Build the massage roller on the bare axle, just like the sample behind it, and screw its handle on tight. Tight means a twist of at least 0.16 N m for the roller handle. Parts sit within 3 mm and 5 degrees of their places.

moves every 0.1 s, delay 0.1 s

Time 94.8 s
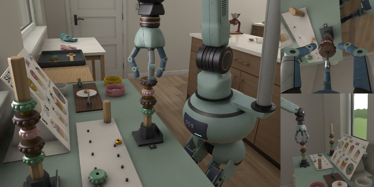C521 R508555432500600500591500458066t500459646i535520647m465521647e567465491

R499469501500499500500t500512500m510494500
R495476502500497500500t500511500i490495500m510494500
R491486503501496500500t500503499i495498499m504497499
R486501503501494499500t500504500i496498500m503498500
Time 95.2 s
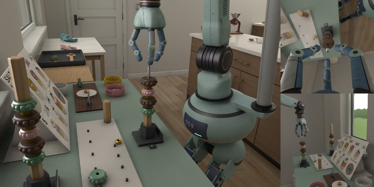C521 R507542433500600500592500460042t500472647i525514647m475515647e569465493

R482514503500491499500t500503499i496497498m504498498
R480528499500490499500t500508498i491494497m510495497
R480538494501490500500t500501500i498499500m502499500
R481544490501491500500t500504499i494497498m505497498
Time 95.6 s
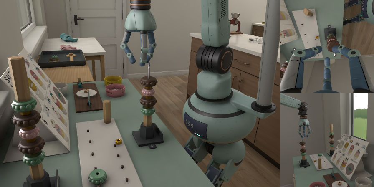C521 R500547434502600500596498471029t500477645i519511645m480512645e564466489

R482546488500492500500t500497502i504503502m496502502
R483548488499494500500
R485549488499495501500
R487547488499495502500
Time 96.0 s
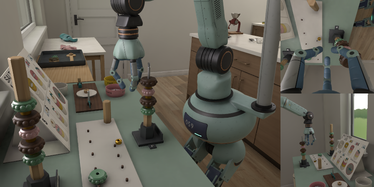C521 R492567429503600501598498483029t500477646i519511646m481511646e553471479

R488547488499495502500
R489542490499496501500
R490537491499497501500
R492529493500498502500
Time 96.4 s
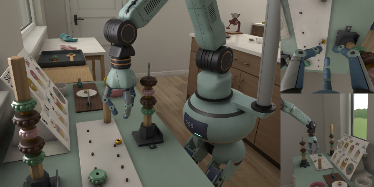C521 R487587424501600500599499490032t500476647i521512646m479512646e542477471

R495522495500498501500
R497515497
R497509498
hold
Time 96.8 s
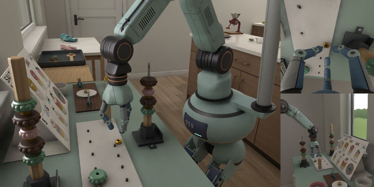C521 R484597422500600500600500493032t500476647i521512646m479512646e537482466

R500501500500500501500
hold
hold
R500502500
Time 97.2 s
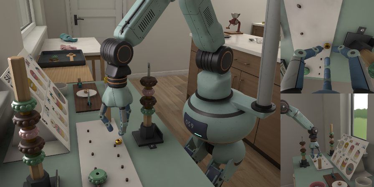C521 R484599421500600500600500493032t500476647i521512646m479512646e537482466

R500505500
R500510499
R500514499
R501516499
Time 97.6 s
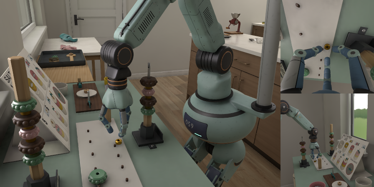C521 R484601421500600500600501493032t500476647i521512646m479512646e536483465

R500517499
R500514499
R500511500
R500507500
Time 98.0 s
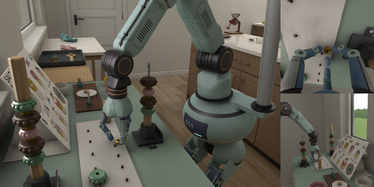C521 R484608421500600500600500493032t500476647i521512646m479512646e533486462

R500504500
R500502500
Rt500499500
Rt500506500i496497500m504498500
hold
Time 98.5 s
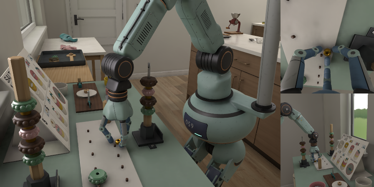C521 R484609421499600500600501493032t500476647i521512646m479512646e533487462

Rm504498500
Rt500506500i496498500m504498500
Rt500506500i496498500m504498500
Rt500506500i496498500m504497500
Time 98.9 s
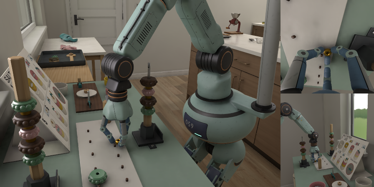C521 R484609421499600500600501493022t500482647i517510646m483510646e533487462

Rt500502499i499499500m500499500
Rt500504497i495497497m505497497
Rt500508496i491495495m509495495
Rt500510495i489494494m511494494
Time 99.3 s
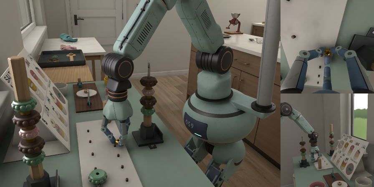C521 R484609421499600500600501493018t500484647i515509646m485509646e533487462

hold
hold
R500496500
R500489500
R500478501
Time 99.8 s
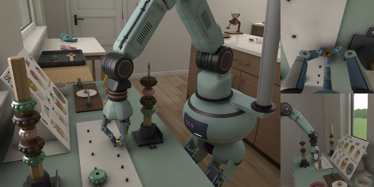C521 R484608421499600500600501493016t500485646i515509646m485509646e533487462

R501467503500499499500
R501457505
R501451507500499499500
R502448508500499498500
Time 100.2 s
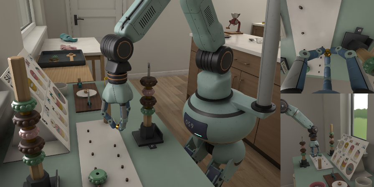C521 R484593422500600500600500494016t500485646i515509646m486509646e538481467

R503449509
R504450509
R506450508501502500500
R510450508501505500500
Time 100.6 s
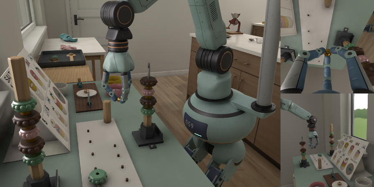C521 R486571426501600500600499494016t500485646i515509646m486509646e547474475

R515451508501507500500
R522454508500511500500
R527459507500513500500
R529465507500514500500
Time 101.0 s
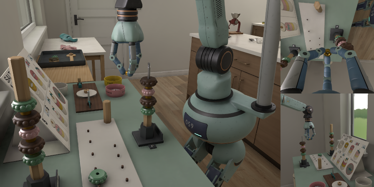C521 R493550430500600500598500481016t500485646i515509646m486509646e557469483

R528472506500513500500
R524479505500512500500
R519486503500509499500
R513497502500506499500
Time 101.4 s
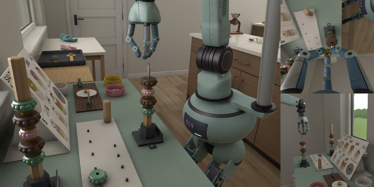C521 R505538432499600500593501463016t500485646i515509646m486509646e567465491

R508506501500504500500
R504509500
R501508500
R499504500500500499500
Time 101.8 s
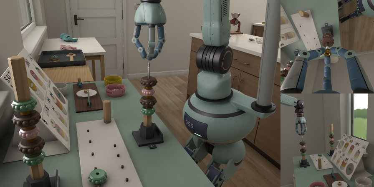C521 R508540432499600500591501458016t500485646i515509646m486509646e569465494

hold
R500500500
Rt500508497
hold
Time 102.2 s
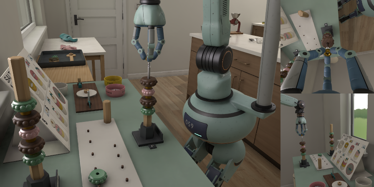C521 R508541432500600500591500458016t500485646i515509646m486509646e569465493

R500502500
R500504500
R500505500
R500505500
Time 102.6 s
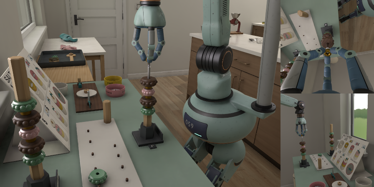C521 R508542432500600500591500458016t500485647i514509646m486509646e569465493

R500505500
R500505500
R500505500
R500504500
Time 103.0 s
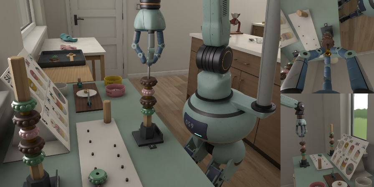C521 R508544432500600500591500458016t500485647i514509646m486509646e569465493

R500503500
hold
hold
hold
R500503500
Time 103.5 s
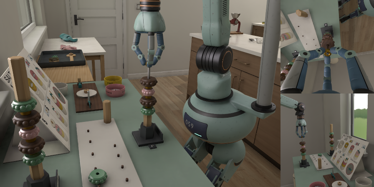C521 R508545432500600500591500458016t500485647i514509646m486509646e568465493

R500507500
R500513500
R500517500
R500517500
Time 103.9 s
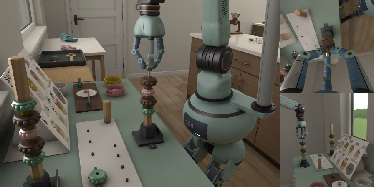C521 R508550432500600500591500458016t500485647i514509646m486509646e568465492

R500514500
R500510501
R500506500t500506497i492495496m508495496
Rt500502499i497498499m503498499
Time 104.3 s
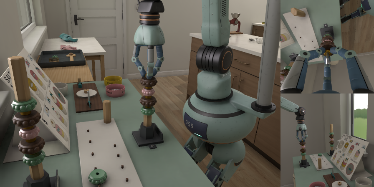C521 R508555433500600500591500458016t500485647i515509646m485509646e567465491

Rt500499500i501501500m499501500
Rt500497500i503502500m497502500
Rt500495500i504503500m496503500
Rt500492500i505503500m495503500
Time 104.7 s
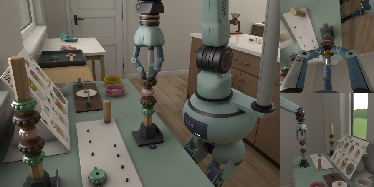C521 R508555432500600500591500458021t500483647i517510646m483510646e567465491

Rt500494500i503501500m497501500
Rt500497500i501500500m499500500
hold
hold
R500495500
